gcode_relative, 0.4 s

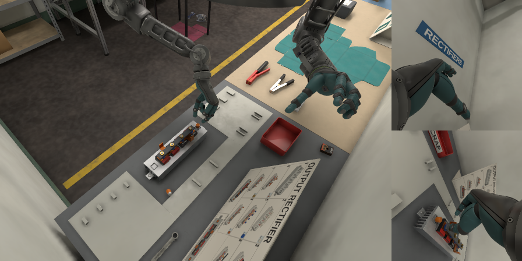R 236 -140 107, 50 -40 -77, 61 79 -1, 14, tips 15 26 124, 15 68 126, 6 43 73, -10 40 66. L 460 93 445, 77 -62 -15, -50 -44 -75, 96, tips 15 12 123, 21 -106 124, 4 -106 125, -13 -107 122. Base. Camera 800 -137 805, -58 -2 -81, -7 100 3

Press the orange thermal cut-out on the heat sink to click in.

T1 G91 G1 X11.9 Y10.2 Z2.2 A16.8 B19.9 C3.1 S14.2
